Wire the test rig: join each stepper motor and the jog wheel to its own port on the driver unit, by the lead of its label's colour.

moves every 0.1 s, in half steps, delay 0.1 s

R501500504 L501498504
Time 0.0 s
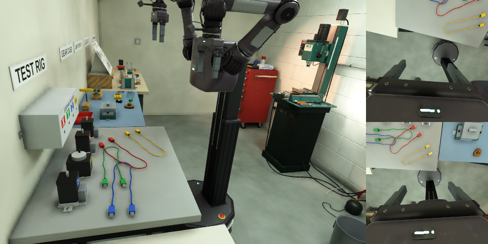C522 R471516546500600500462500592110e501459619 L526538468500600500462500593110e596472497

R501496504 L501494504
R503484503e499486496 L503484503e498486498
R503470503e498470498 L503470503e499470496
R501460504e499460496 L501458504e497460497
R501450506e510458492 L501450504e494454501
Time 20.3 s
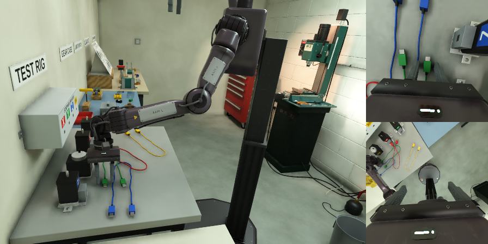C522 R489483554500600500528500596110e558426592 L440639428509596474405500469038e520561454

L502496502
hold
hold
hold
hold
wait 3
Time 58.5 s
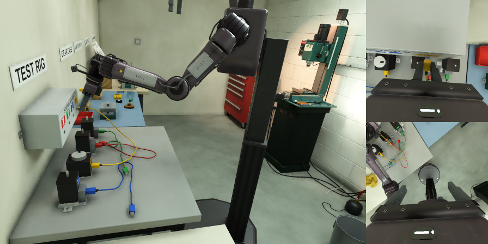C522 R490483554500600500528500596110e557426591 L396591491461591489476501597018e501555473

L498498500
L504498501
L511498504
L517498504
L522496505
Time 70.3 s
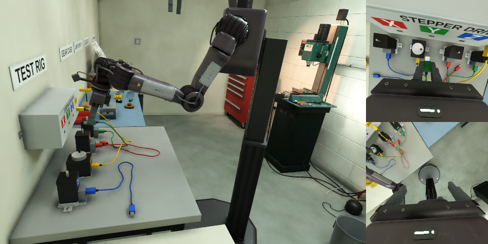C522 R489483554500600500528500596110e558426592 L414590454472596493475500597018e512563477

L463500492
L485500495
L500498500
hold
hold
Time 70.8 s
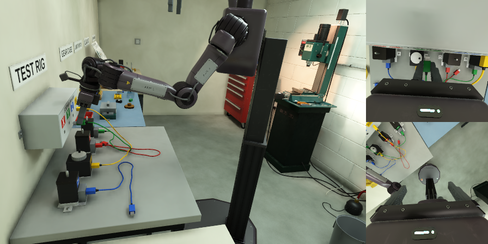C522 R489483554500600500528500596110e558426592 L410591453472596493476500597018e508560474

L498498498
L491496496500502500500
L489496496
L491496498
L494496499
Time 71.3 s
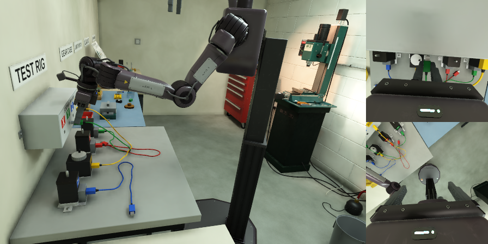C522 R489483554500600500528500596110e558426592 L407591452472596493476500597018e506559472

L492496500
L483496498500500502500
L476494495501500504500
L476494493499500506500
L476492493
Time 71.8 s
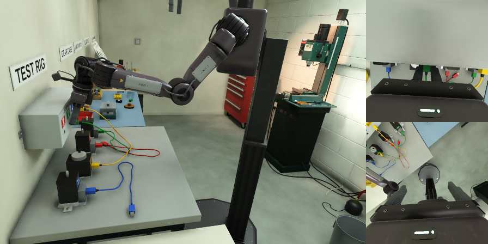C522 R490483554500600500528500596110e558426592 L404591451472596493477500597018e503556470

L478492495
hold
L492494500499500504500
L502494502501500504500
L507496503
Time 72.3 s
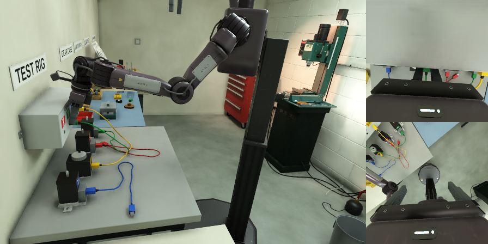C522 R489483554500600500528500596110e557426591 L404591451472596494476500597018e503556470

L509496504
hold
L507496505500500500500
hold
hold
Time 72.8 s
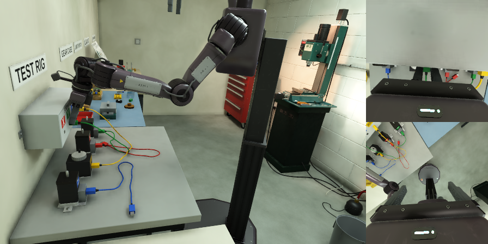C522 R489483554500600500528500596110e558426592 L404591451471595493476499597018e504557470

L505496503500500500500
hold
hold
hold
L507496503500500500520
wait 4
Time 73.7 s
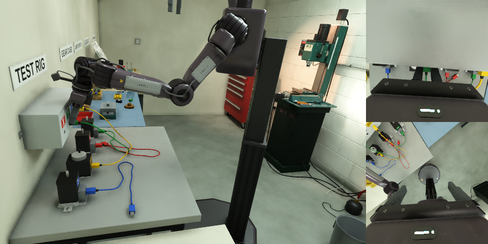C522 R489483554500600500528500596110e558426592 L404591451471595493476499597022e504557470

hold
L502498502
hold
hold
hold
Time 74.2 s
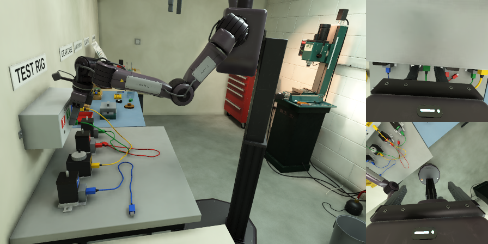C522 R489483554500600500528500596110e558426592 L404591451471596493476499597038e504557470

hold
L521476510
L536458525498502500500
L541466563497518505500
L535486601498536509500
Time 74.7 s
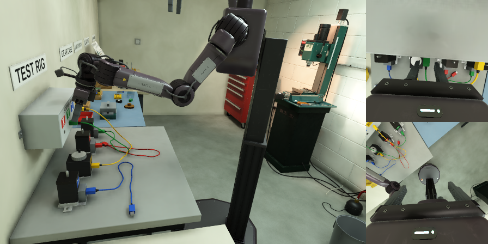C522 R489483554500600500528500596110e558426592 L409585455470595493478500598038e507560478

L527500621499550513500
L522508628500556516500
L522514628501544512500
L522516626502528508500
L521522620501514504500
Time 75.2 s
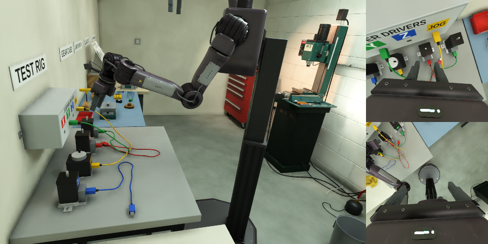C522 R489483554500600500528500596110e558426592 L416587492459591509522501598038e519566490

L519536611
L513564575
L508590535
L504600499e506496427
L502598479
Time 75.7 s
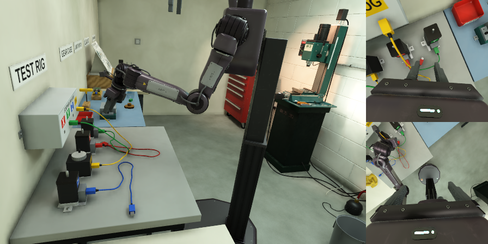C522 R489483554500600500528500596110e558426592 L419607509459591509524501597038e524568476

L500594471
L500586473
L502566481
L501542487
L501518494
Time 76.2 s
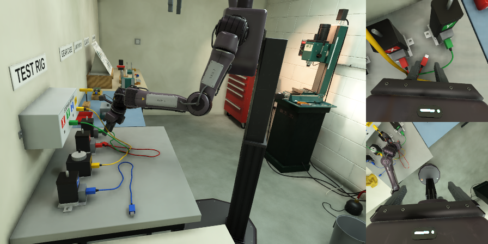C522 R489483554500600500528500596110e558426592 L419627503459591510524500597038e524567467

hold
hold
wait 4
L500498502
hold
hold
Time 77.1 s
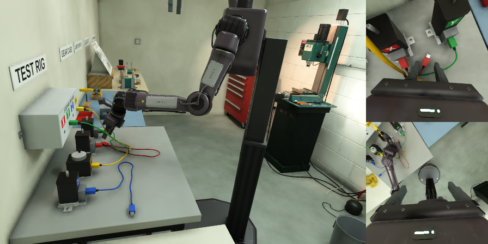C522 R489483554500600500528500596110e558426592 L418629503459591510524500597038e524567467

hold
L496518499500514500500
L489538498500524500500
L490542500500518500500
L496538501
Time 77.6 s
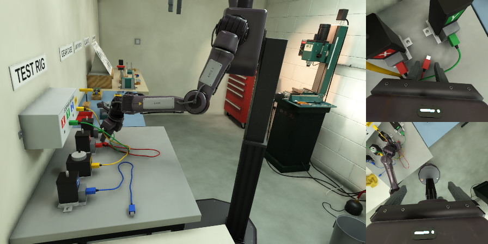C522 R489483554500600500528500596110e558426592 L416637503461591515536500593038e520565467

L500522500
hold
hold
L504498501500500500462
hold
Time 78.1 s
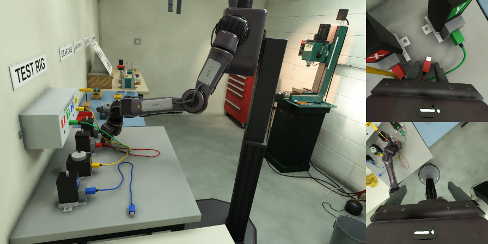C522 R489483554500600500528500596110e558426592 L416638502460591515536500593038e519565467

hold
hold
hold
hold
hold
hold
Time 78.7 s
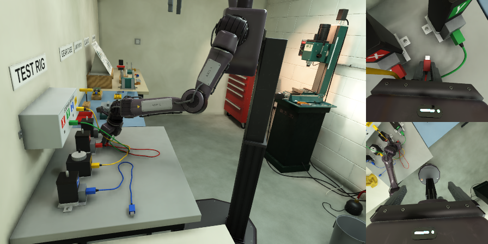C522 R489483554500600500528500596110e558426592 L416639503461591515536500593018e519565467

hold
L501472504
L501442506
L501418506
L499404506
L498396509
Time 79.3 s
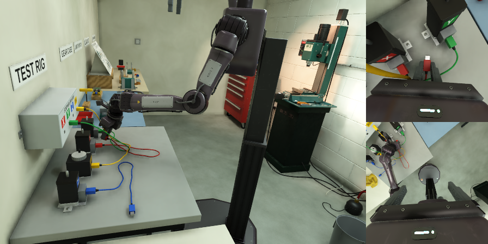C522 R489483554500600500528500596110e558426592 L416625503460591515535500593018e520566468

L498396509
L500396508
L501398504
L504404483500498500500
L509416457500494500500
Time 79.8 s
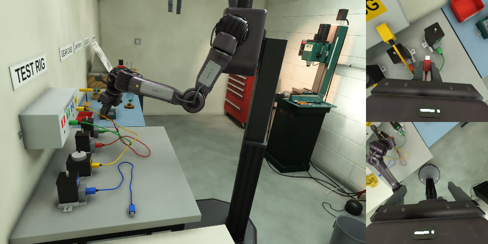C522 R489483554500600500528500596110e558426592 L415595503460590515535500594018e516566483

L516446427500484500500
L520472405500476498500
L522488395500472498500
L524494394500470500500
L523496392500468500500
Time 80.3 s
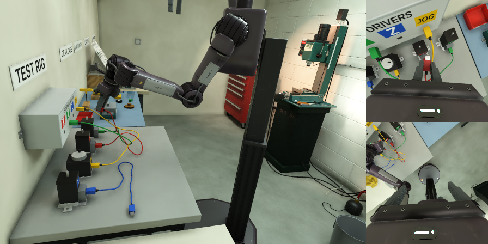C522 R489483554500600500528500596110e558426592 L419588477458591506514500599018e516566490

L523494392500466500500
L524494394498468500500
L522494395498468500500
L518496398500470500500
L511500403500476500500
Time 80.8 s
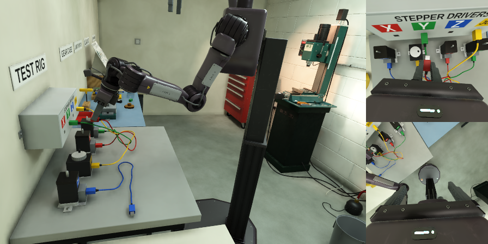C522 R489483554500600500528500596110e558426592 L424587450458591494485500599018e518566481

L487504423498484500500
L465510446
L462510469498498500500
L468508487
L483502498
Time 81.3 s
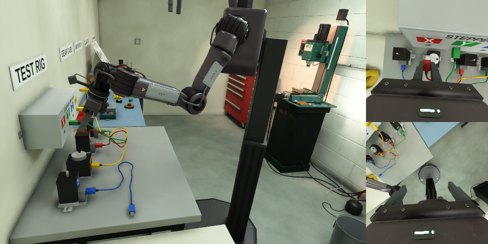C522 R489483554500600500528500596110e558426592 L417590434459591489475500597018e516563465

hold
hold
hold
L498498498
L490496494500502498500
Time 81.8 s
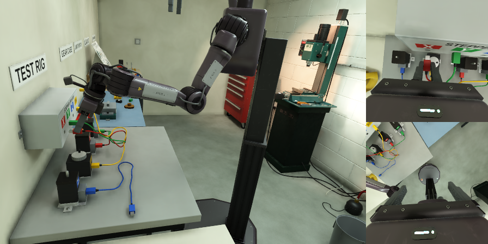C522 R489483554500600500528500596110e558426592 L415590434459591489475500597018e515562464

L488496494
L491496498
L492496500
L491494498
L485494497498500502500
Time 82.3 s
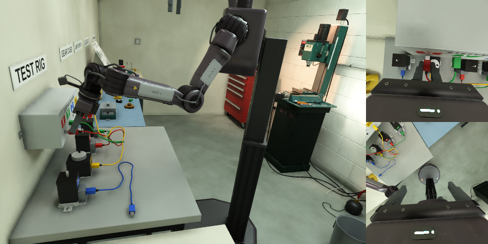C522 R489483554500600500528500596110e558426592 L412590433460591490476501597018e513560462

L478494495
L474494494499500504500
L474494494499500506500
L474494494
L480494494
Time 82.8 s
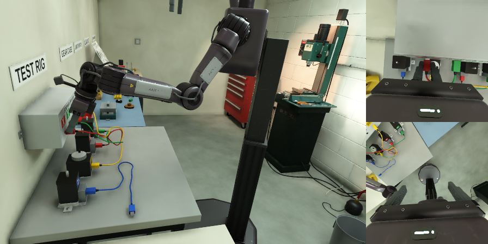C522 R491483554500600500528500596110e557426591 L409590432461591489476501597018e510558460

L493494497499500506500
L502496500501500504500
L506496501500500502500
L507496503
L507496503
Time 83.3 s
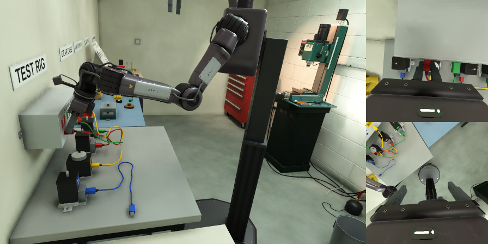C522 R489483554500600500528500596110e557426592 L409590432460591490476500597018e511559461

hold
L507496503
hold
L507496503500500500520
hold
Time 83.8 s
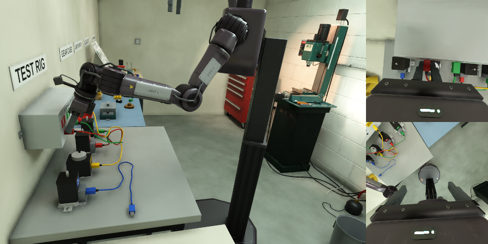C522 R489483554500600500528500596110e558426592 L409590432459591490476500597018e512559461

hold
hold
hold
hold
hold
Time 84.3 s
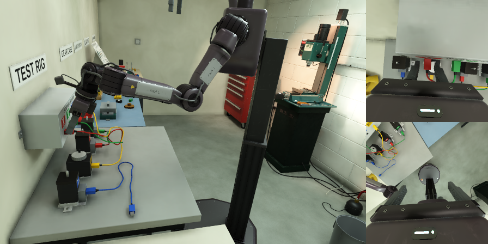C522 R490483554500600500528500596110e558426592 L410590432460591490476500597038e512559461

hold
hold
hold
hold
hold
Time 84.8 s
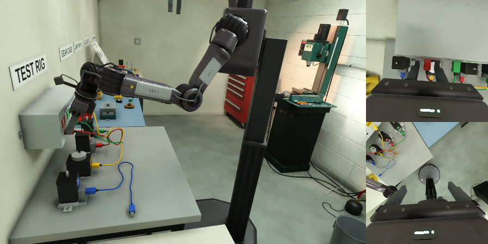C522 R489483554500600500528500596110e558426592 L410590432460591490476500597038e512559461

L520478506
L540466503500496502500
L566486485500484502500
L590520464500468500500
L597542448500444500500
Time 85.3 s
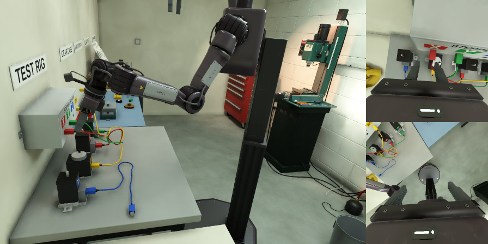C522 R489483554500600500528500596110e558426592 L423589428460591485464500593038e519565467

L596554442500422500500
L592562445500414500500
L587566450500412500500
L584566453500414500500
L580566455500416500500
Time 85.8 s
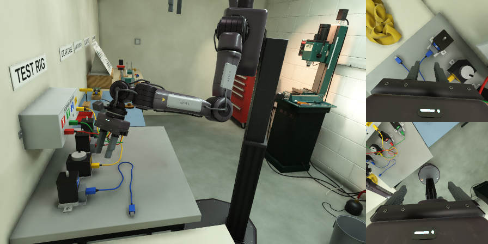C522 R489483554500600500528500596110e557426592 L447606413483591461408500539038e543566454

L579568460500418500500
L578568462500422500500
L572566464500440500500
L565562469500462500500
L550546477500482500500
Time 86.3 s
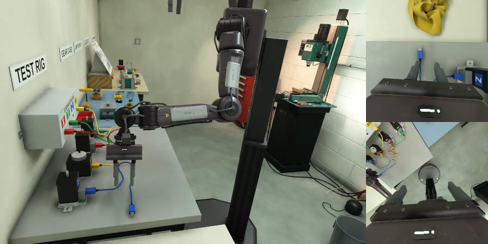C522 R489483554500600500528500596110e557426592 L467625402509591459403500478038e548565451

L532526487
L516512497498500500500
L506502501
hold
hold
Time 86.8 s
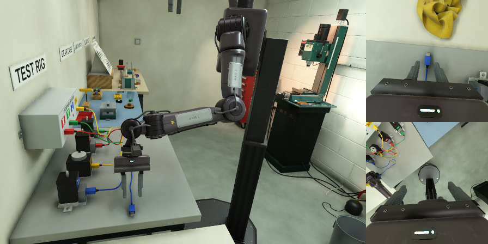C522 R489483554500600500528500596110e557426592 L471629400510591459403500475038e551565451

hold
hold
L504520491
L506540480e485494487
L506544482
L504536491
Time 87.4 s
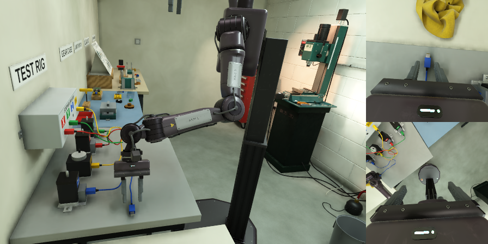C522 R489483554500600500528500596110e557426592 L472635397511590459403500475038e548564449

L504520499
hold
hold
L502498502500500500462
hold
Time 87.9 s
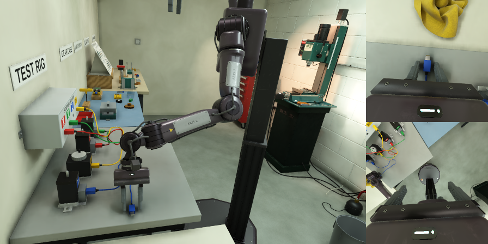C522 R489483554500600500528500596110e557426592 L472639396510591459403500475038e548564449

hold
hold
hold
hold
hold
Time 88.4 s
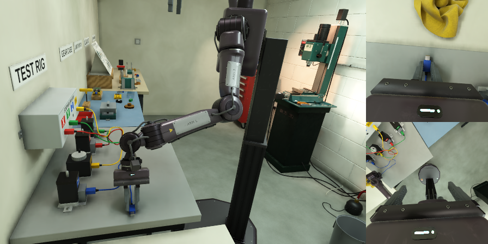C522 R489483554500600500528500596110e557426592 L472640396510591459403500476018e548564449

hold
hold
hold
L501472506
L500444510
L502418516500506500500
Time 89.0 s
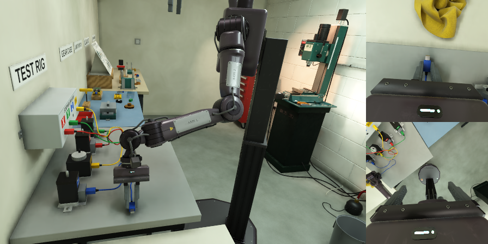C522 R489483554500600500528500596110e557426592 L471634397510591459403500476018e549564450

L498400521500516500500
L492392528500528500500
L482398541500538500500
L466414559500546500500
L451432574500552498500
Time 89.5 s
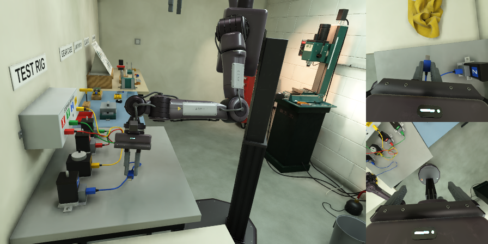C522 R489483554500600500528500596110e557426592 L467607407497591458400499505018e554567456

L441450585500554498500
L436464592500554500500
L433472595500554502500
L433474595500554502500
L433474597500554500500
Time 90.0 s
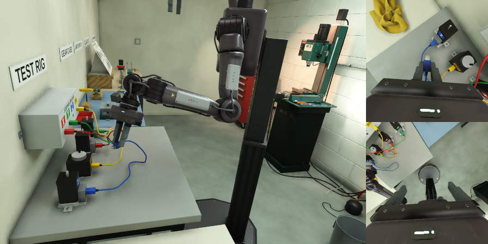C522 R489483554500600500528500596110e557426592 L449597432477590464416500554018e548569462

L433474597500554500500
L433474595502554500500e440506542
L433474595502552500500e434502545
L433474597500552502500e435496541
L435476594500550502500
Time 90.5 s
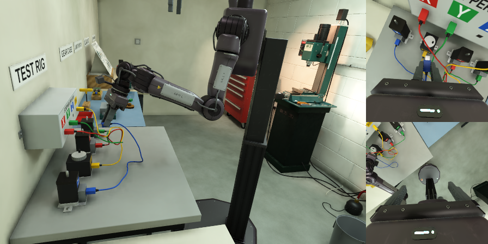C522 R489483554500600500528500596110e558426592 L429590459462591480454500589018e532570472

L432480583500538500500
L431486567500526500500
L433500538500514502500
L439512512502506502500
L454514496
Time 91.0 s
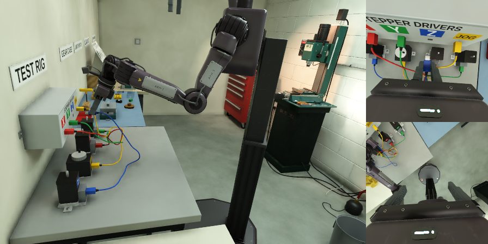C522 R489483554500600500528500596110e558426592 L410590474459591490475500597018e516565473

L470510492
L487504495
hold
hold
L502496502
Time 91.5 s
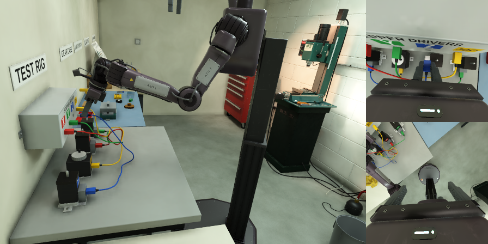C522 R489483554500600500528500596110e558426592 L406591473459591490475499597018e513563471

hold
L496498499498502500500
L491496496498502498500
L489496496
L491496498
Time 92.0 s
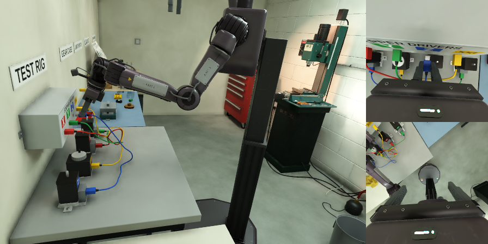C522 R489483554500600500528500596110e558426592 L403591472459591490476501597018e511561470

L492496500
L490496500500500502500
L485496497
L478494495499500504500
L474494494
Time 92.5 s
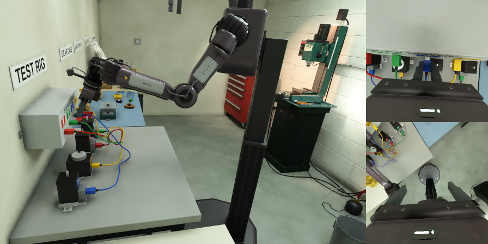C522 R490483554500600500528500596110e558426592 L400591471460591489477501597018e507559469

L474492494499500506500
hold
hold
L494494499501500504500
L502496502
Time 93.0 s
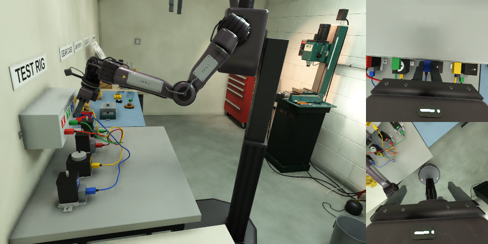C522 R490483554500600500528500596110e557426591 L399591471460591489476501597018e506558469

L507496503500500502500
L509496504
hold
hold
L507496503500502500520
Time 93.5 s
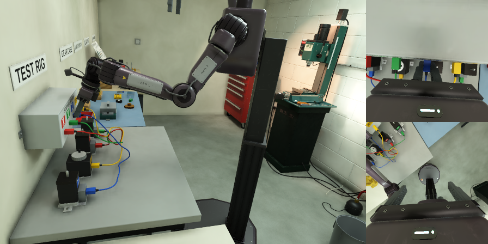C522 R489483554500600500528500596110e558426592 L399591471459591490476500597018e508559469

hold
hold
hold
hold
L507496503
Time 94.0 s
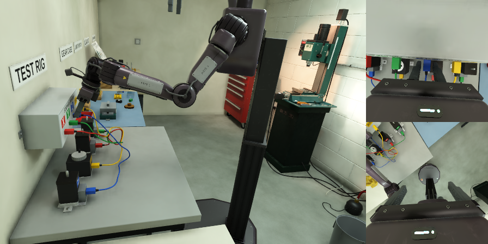C522 R489483554500600500528500596110e558426592 L400591471459591490477500597038e508559469

hold
hold
hold
hold
hold
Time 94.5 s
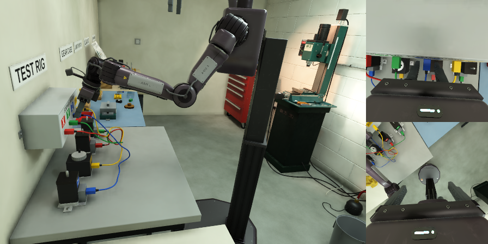C522 R489483554500600500528500596110e558426592 L400591471459591490477500597038e508559469

hold
hold
L518478506500498502500
L537458510499498506500
L559448518495498515500
